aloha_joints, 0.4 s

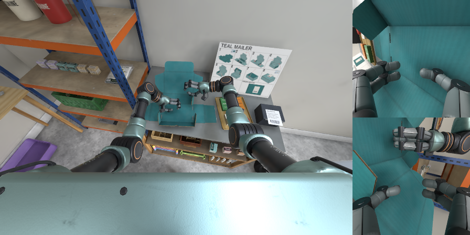R joints 37 3 49 71 -81 -102, 639 -56 117, 17 91 -38, -13 40 91, 39, tips 0 -29 129, 12 28 131, -12 28 131. L joints 28 -9 64 32 -88 -86, 560 7 29, 1 -65 -76, 0 76 -65, 35, tips 0 24 127, 12 -28 131, -12 -28 130. Torso joints 703. Base. Head 0 60. Camera 114 1 688, 50 0 -86, 0 -100 0
[0.483, -0.163, 1.114, 0.560, -1.536, -1.499, 0.28, 0.000, 0.024, 0.127, 0.012, -0.028, 0.131, -0.012, -0.028, 0.130, 0.650, 0.058, 0.850, 1.237, -1.406, -1.780, 0.31, 0.000, -0.029, 0.129, 0.012, 0.028, 0.131, -0.012, 0.028, 0.131, 0.703, 0.000, 0.000, 0.000, 0.001, 1.047]

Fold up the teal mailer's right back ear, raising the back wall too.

[0.493, -0.148, 1.012, 0.639, -1.480, -1.552, 0.36, 0.000, 0.034, 0.131, 0.012, -0.028, 0.130, -0.012, -0.028, 0.130, 0.512, 0.085, 0.998, 1.336, -1.485, -1.716, 0.32, 0.000, -0.029, 0.129, 0.012, 0.028, 0.131, -0.012, 0.028, 0.131, 0.701, 0.000, 0.000, 0.000, 0.002, 1.047]
